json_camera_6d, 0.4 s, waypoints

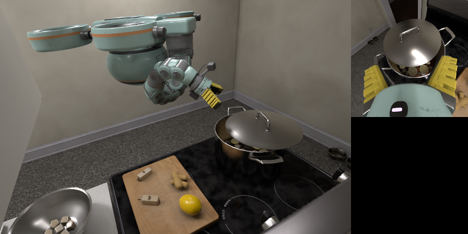R 169 -69 744, 82 56 11, -23 50 -83, 87. Camera 605, -8 -86 -50
{"arm": {"position": [0.169, -0.069, 0.744], "rotation": [0.516, -0.660, -0.546, -0.234, 0.505, -0.831], "gripper": 0.087}}

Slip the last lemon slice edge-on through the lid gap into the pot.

{"arm": {"position": [0.166, -0.082, 0.742], "rotation": [0.515, -0.661, -0.547, -0.231, 0.507, -0.830], "gripper": 0.087}}
